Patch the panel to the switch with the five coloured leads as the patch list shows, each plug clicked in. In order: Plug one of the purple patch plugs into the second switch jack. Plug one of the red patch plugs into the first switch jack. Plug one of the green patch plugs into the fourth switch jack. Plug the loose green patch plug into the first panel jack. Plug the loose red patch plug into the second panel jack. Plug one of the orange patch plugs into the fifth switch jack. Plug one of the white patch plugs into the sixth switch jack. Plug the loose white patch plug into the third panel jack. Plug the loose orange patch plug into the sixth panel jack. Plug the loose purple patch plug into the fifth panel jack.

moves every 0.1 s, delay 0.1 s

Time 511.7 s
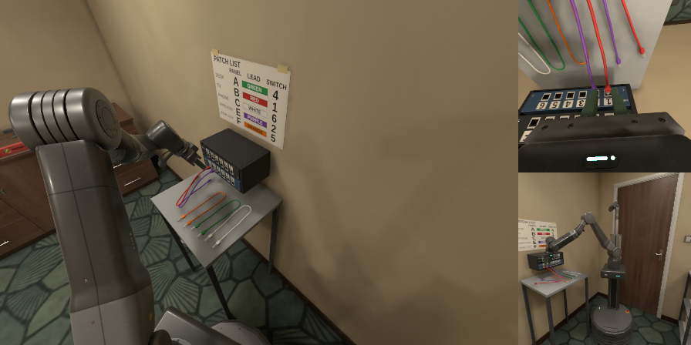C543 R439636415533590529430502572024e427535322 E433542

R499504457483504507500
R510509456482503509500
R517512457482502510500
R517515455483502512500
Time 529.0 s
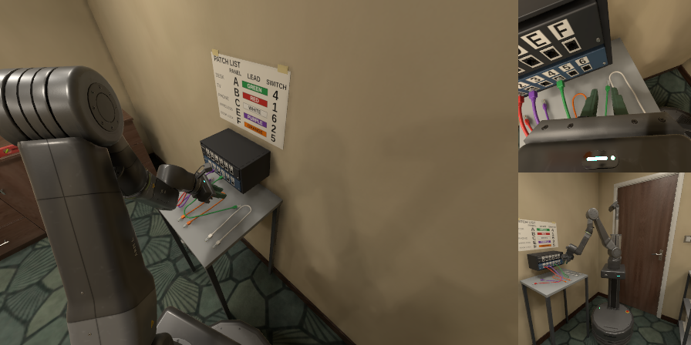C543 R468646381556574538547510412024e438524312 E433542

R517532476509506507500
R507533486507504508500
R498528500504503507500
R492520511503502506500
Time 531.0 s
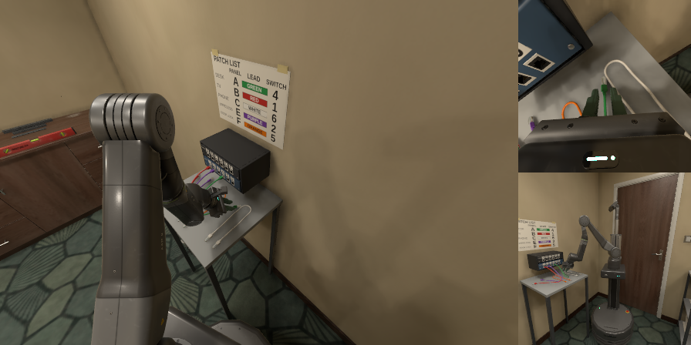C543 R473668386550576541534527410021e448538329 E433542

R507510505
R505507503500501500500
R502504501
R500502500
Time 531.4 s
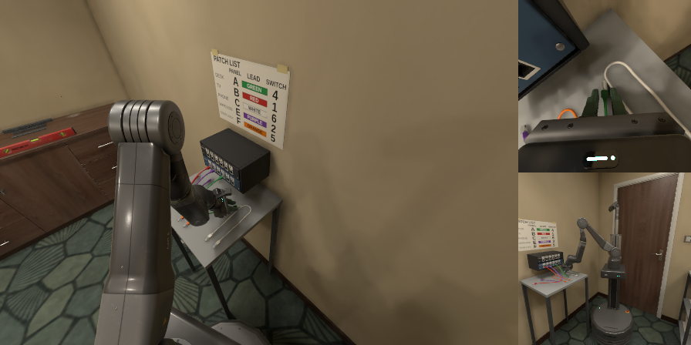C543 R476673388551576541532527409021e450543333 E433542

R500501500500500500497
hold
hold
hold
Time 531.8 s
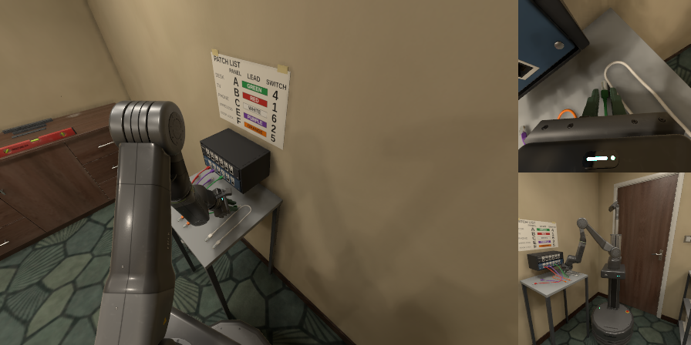C543 R476673388551576541532527409018e450543334 E433542

R500499499500499500497
hold
R500499499501500500497
hold
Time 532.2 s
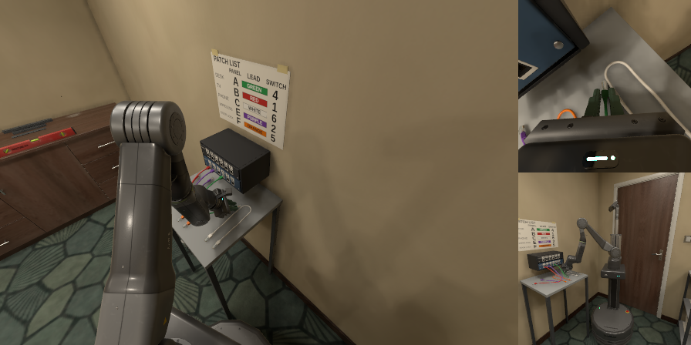C543 R476673388551576541533527410015e451544334 E433542

hold
R498496500500500500496
R497493502500500500509
R496497504499500500500
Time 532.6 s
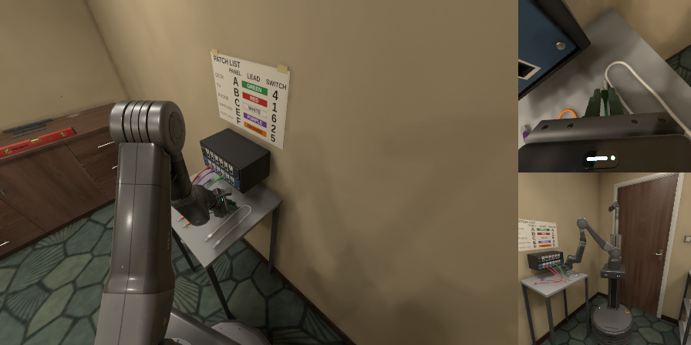C543 R476672389551576542533528410014e450543333 E433542

R495503504497500499500
R497505503493500497500
R499504501487500495500
R499503500485500494500
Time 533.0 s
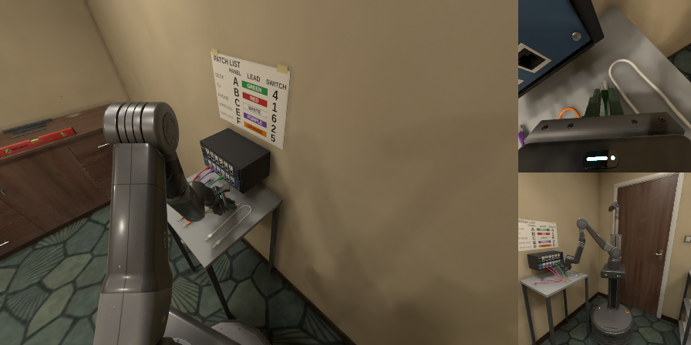C543 R474673391553577535533519408015e447544334 E433542

R499503499485500494500
R499503499490500496500
R499504499
hold
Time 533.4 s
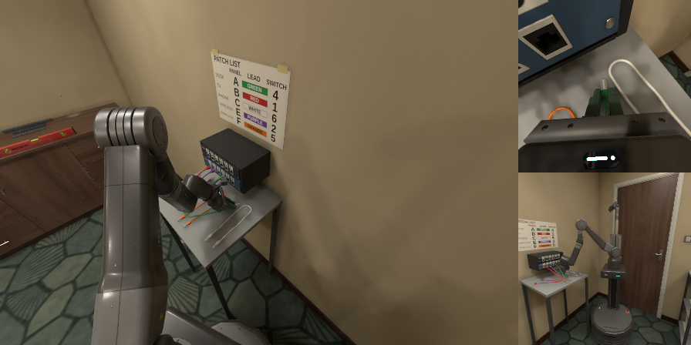C543 R474675391558579521534500406014e439548337 E433542

R500502499500500500509
hold
hold
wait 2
R500502499500500501490
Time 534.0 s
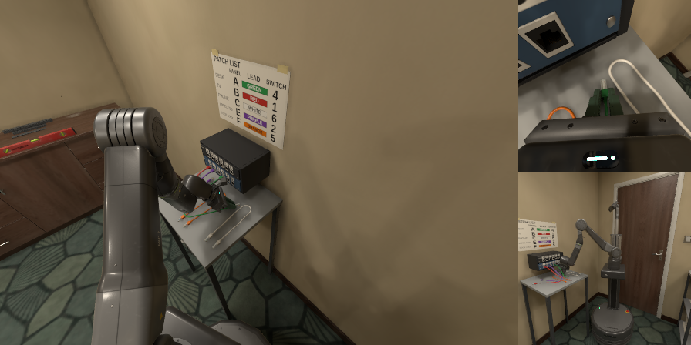C543 R474675391558579521534500406014e439548337 E433542

hold
R500502498500500500494
R500502499500500500494
R500502499500500500494
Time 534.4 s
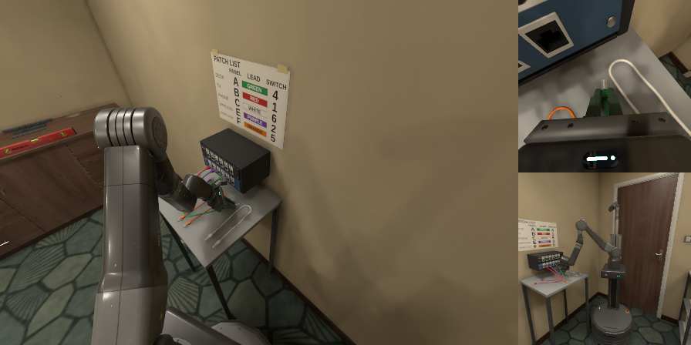C543 R474675391558579521534500406012e439548337 E433542

hold
hold
R501502499500500501500
hold
hold
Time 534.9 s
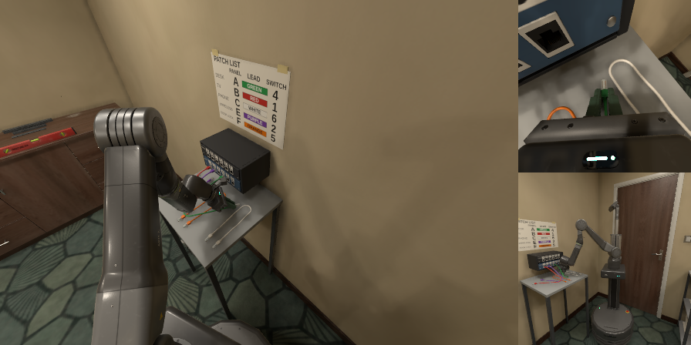C543 R474675391558579521534500406012e439548337 E433542

R499499495
R498495490
R502489482
R507484474500499499500
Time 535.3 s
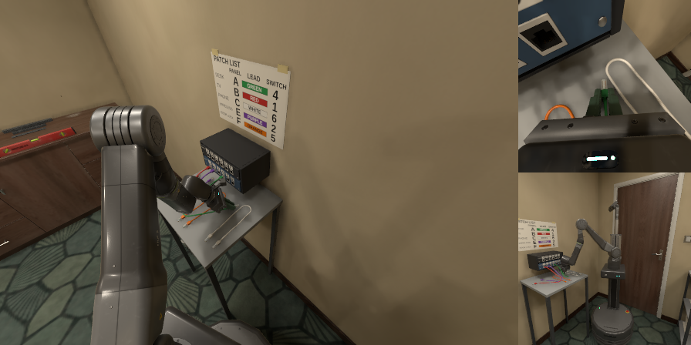C543 R474674388558579521534500406012e439547336 E433542

R509479470500497499500
R507473471500494500500
R501464480500491500500
R495456491500489500500
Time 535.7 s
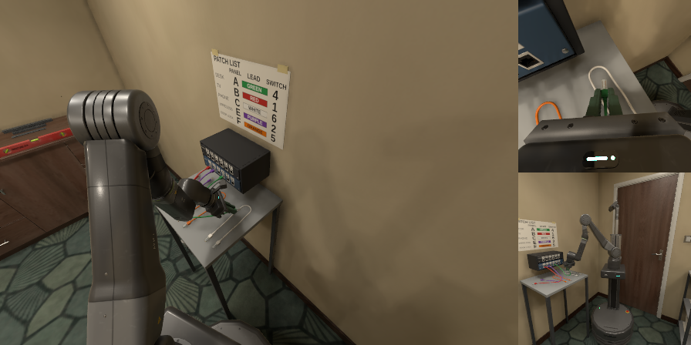C543 R476663376557578525540500409012e442536327 E433542

R490450501500488500500
R488449507500488500500
R486456513500490500500
R483465519501493499500
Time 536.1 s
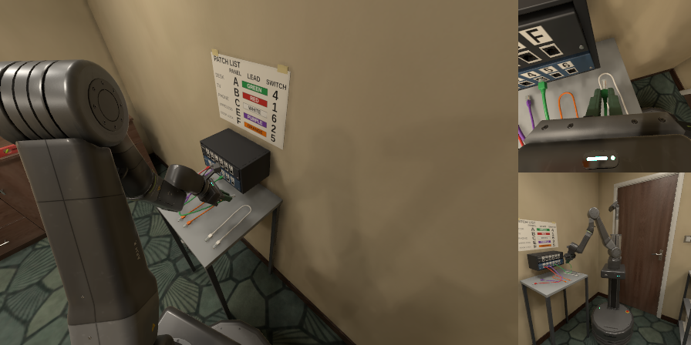C543 R472642378551579535556500417012e442522309 E433542

R478477525501496498500
R474487528501498498500
R473493530502499498500
R473494531502499498500
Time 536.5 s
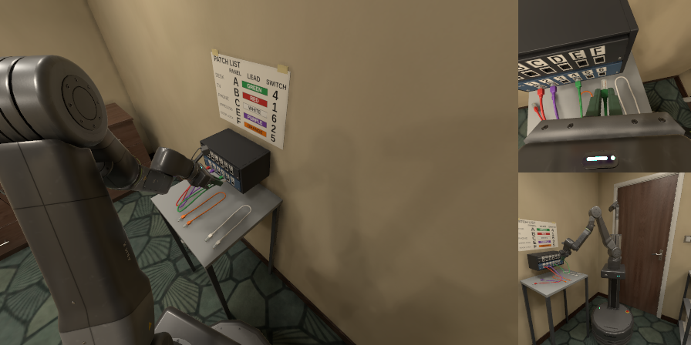C543 R462633390551577539561500421012e437520305 E433542

R472494532502499498500
R472495532502499498500
R472495531502499498500
R473494531
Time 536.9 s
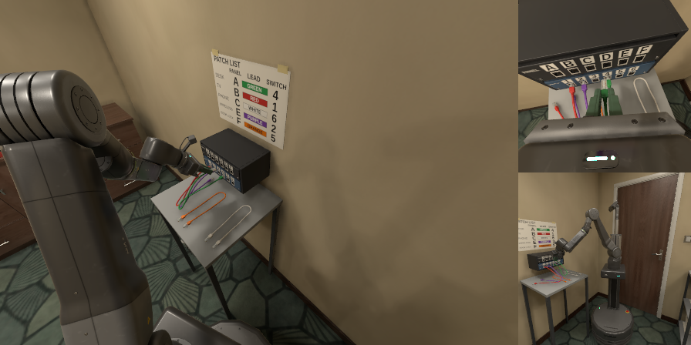C543 R451631404553574541562499421012e430526312 E433542

R476494529502499499500
R480496526502499498500
R488497520
R495497515
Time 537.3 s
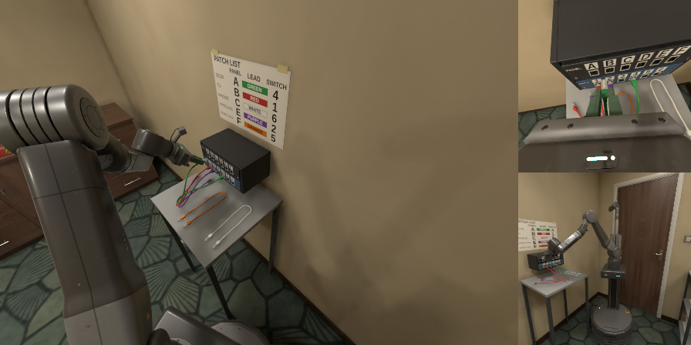C543 R441630417554572543563499422012e424533319 E433542

R501497508501500500500
R503499503
R504499502
R504499502
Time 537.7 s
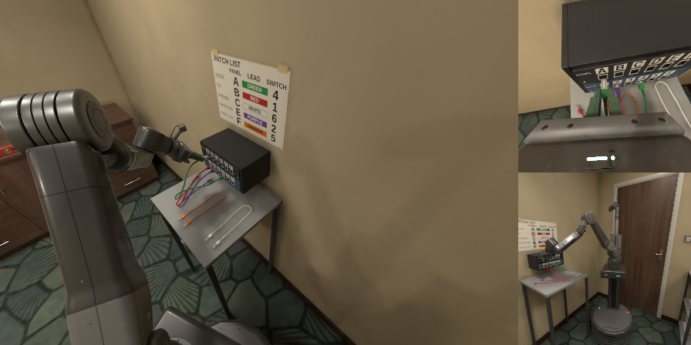C543 R441629421555572544563500422012e424535322 E433542

R504499502
R503499502
R501500501
R500502502
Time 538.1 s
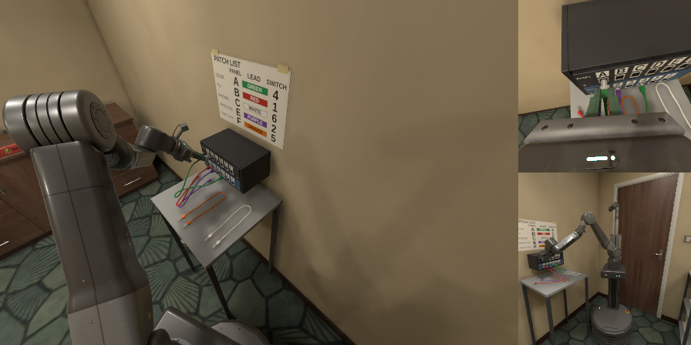C543 R442629422555572543562500422012e424536323 E433542

R499503501
R499504502500499501500
R499503501498496503500
R500502501496493505500
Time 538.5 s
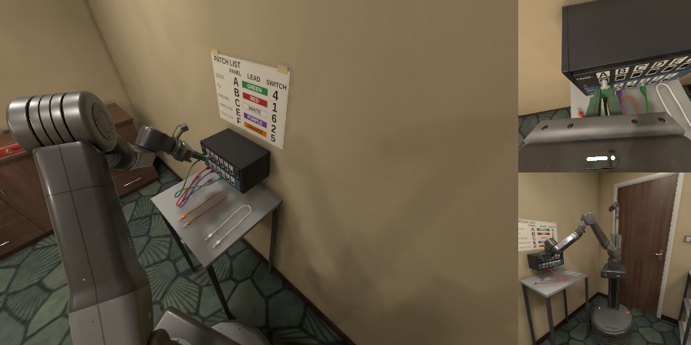C543 R442629423555571544562500422012e424536324 E433542

R500501501495492506500
R501500501495493506500
R501500501
R502500501499498501500
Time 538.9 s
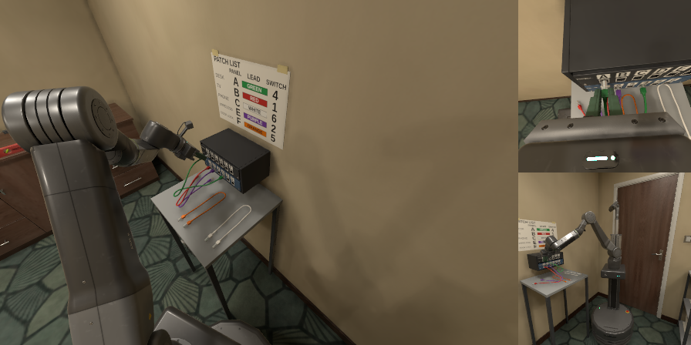C543 R442629423545578543569500428012e426534322 E433542

hold
hold
hold
R502499501
R505499503
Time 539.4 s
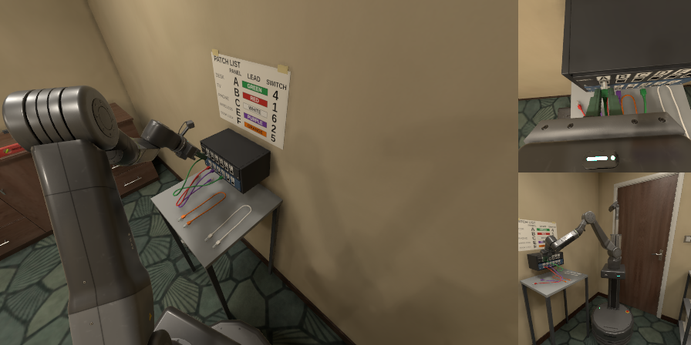C543 R443629423545578543570500428012e427534321 E433542

R506499504
R506499505
R506499506
R506499505
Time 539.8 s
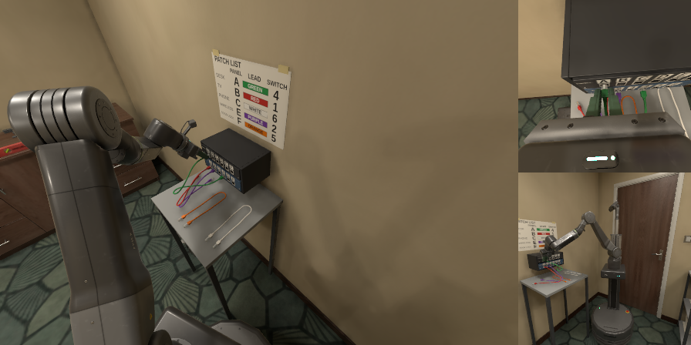C543 R445629424544579543570500429012e428534322 E433542

R505499505
hold
R503499503
R501499501
